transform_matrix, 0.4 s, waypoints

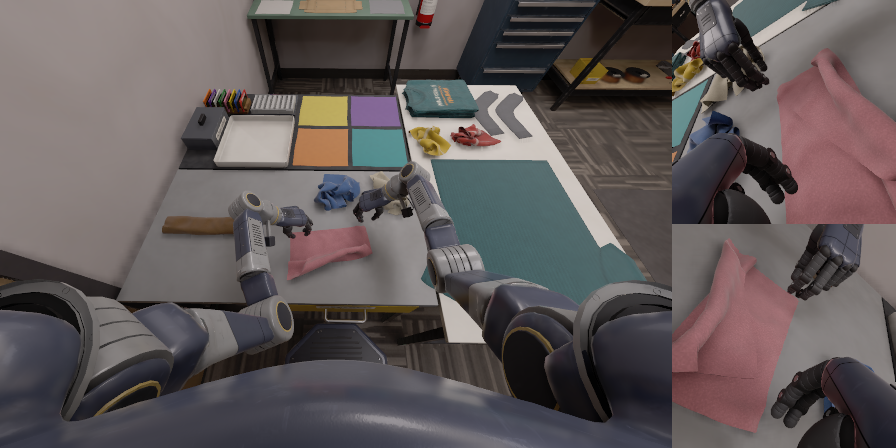R 540 -115 807, 0 0 -100, -2 100 0, 28, tips 15 26 124, 23 68 125, 6 68 126, -10 40 66, -22 39 60. L 472 129 814, -1 0 -100, -39 92 0, 28, tips 15 -25 124, 24 -68 126, 7 -68 125, -10 -40 66, -21 -39 59. Base. Head 0 60. Camera 101 0 1529, 50 0 -87, 0 -100 0
right matrix: -1.000 -0.016 0.003 0.540 -0.016 1.000 -0.001 -0.115 -0.003 -0.001 -1.000 0.807; gripper: 0.028; thumb: 0.015 0.026 0.124; index: 0.023 0.068 0.125; middle: 0.006 0.068 0.126; ring: -0.010 0.040 0.066; little: -0.022 0.039 0.060
left matrix: -0.921 -0.389 -0.005 0.472 -0.389 0.921 -0.001 0.129 0.005 0.001 -1.000 0.814; gripper: 0.028; thumb: 0.015 -0.025 0.124; index: 0.024 -0.068 0.126; middle: 0.007 -0.068 0.125; ring: -0.010 -0.040 0.066; little: -0.021 -0.039 0.059
base: 0.000 0.000 0.000
head: 0.002 1.048

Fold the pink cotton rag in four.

right matrix: -0.995 -0.100 -0.001 0.541 -0.100 0.995 0.000 -0.115 0.000 0.000 -1.000 0.808; thumb: 0.015 0.025 0.124; middle: 0.006 0.069 0.126; little: -0.021 0.039 0.060
left matrix: -0.994 -0.107 -0.003 0.507 -0.107 0.994 0.005 0.126 0.002 0.006 -1.000 0.812; ring: -0.010 -0.041 0.066
head: 0.004 1.047
